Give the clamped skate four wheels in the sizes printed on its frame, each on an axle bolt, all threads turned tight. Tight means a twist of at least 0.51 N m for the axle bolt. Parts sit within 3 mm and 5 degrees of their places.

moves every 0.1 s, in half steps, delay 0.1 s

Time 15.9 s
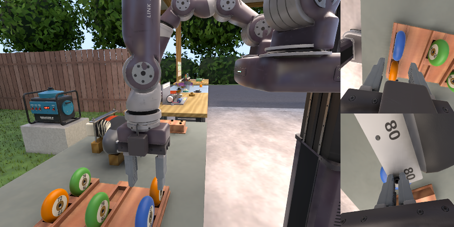C515 R478563456499600500413499549012e516446452 L488564336501600500402500520052e501438339

R502502499500616500500
R502502499500594500500
R502502499500564500500
R502502499500530500500
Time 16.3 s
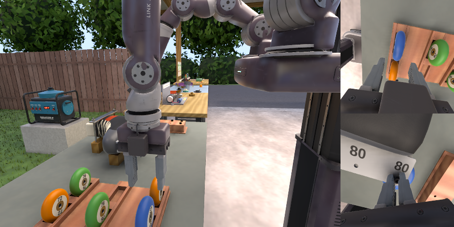C515 R478563456500600500474499597012e516446452 L488564336501600500402500520052e501438339

hold
R502502499500502500500
hold
hold
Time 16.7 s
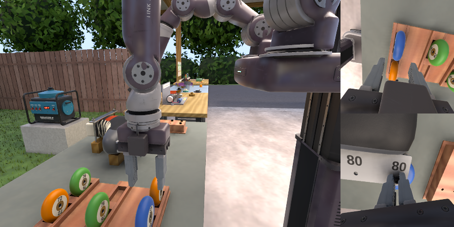C515 R478563456500600500487499599012e516446452 L488564336501600500402500520052e501438339

hold
hold
L501498502
hold
hold
L502498501
hold
R502502499500500500515
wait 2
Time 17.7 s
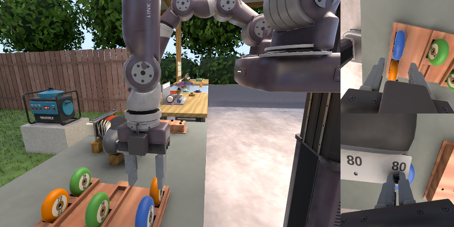C515 R478563456500600501487499599024e516446452 L488564336500600500402500520052e501438339

hold
R502498501500496500500
R502498501500472500500
R502498499500442500500
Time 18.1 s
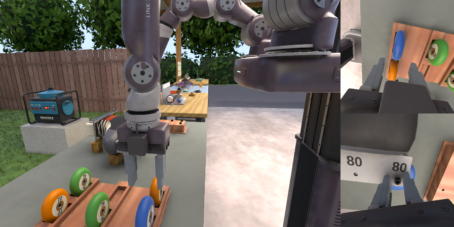C515 R478563456500600501486499599027e515447452 L488564336501600500402500520052e501438339

R502496499500412500500
R502496501500390500500
R502496501498380501500
R502498501498376501500
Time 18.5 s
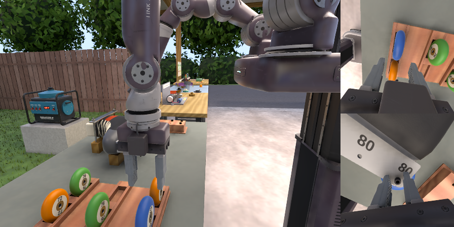C515 R478563456500600501435499576027e516446452 L488564336501600500402501520052e501438339

R502498501500376500500
R502498501500378500500
R504498499499378498500
R504498501499376498500
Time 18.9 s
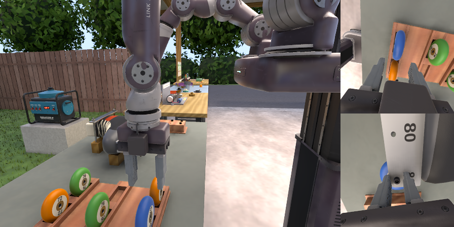C515 R478563456499600500400499497027e516446452 L488564336501600500402500520052e501438339

R502498501500376500500
R501498502498376501500
R502498499498378501500
R502498499500376500500
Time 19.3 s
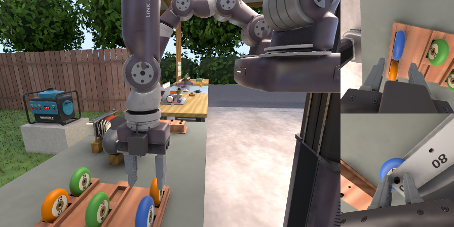C515 R478563456500600500439500420027e516446452 L488564336501600500402500520052e501438339

R502498501500378500500
R502500501500376500500
R502500501500378500500
R502498501500376500500
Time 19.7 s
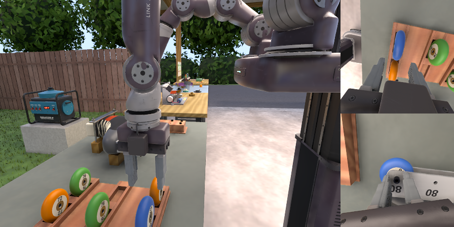C515 R478563456500600500523500403027e516446452 L488564336501600500402500520052e501438339

R502498501498376501500
R502498501498376501500 L502500501
R502498501500378500500 L502514501
R502498499501376502500 L504530499
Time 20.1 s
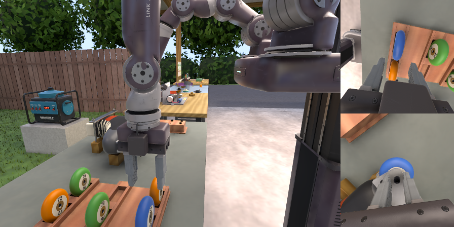C515 R478563456500600500590500457027e516446452 L488564336501600500402500520052e501438339

R502498499500376500500 L504540499
R502498499500378500500 L502538499500500500500
R502500501500378500500 L502532501
R502500501498380501500 L502522501
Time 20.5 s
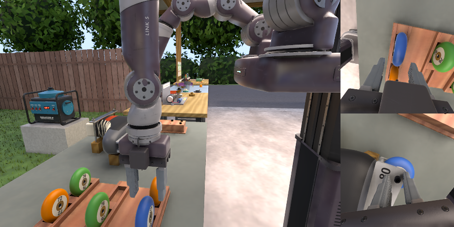C515 R478563455500600500590500543027e516446452 L488572336501600500402501520052e499445338

R502498501498396501500 L502512501
R502498501500420500473 L502502501500500500460
R502498501500456500500 L502498501500500500460
L502498499500500500460
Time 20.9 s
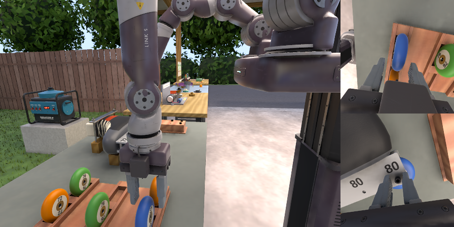C515 R478563456500600500537499593012e516446452 L489575336501600500402501520052e498448338

R502498499500498500500 L502498499500500500477
R502498499501504502500 L500496500
R502498499501528502500 L500482500
R502498499500558500500 L502466501
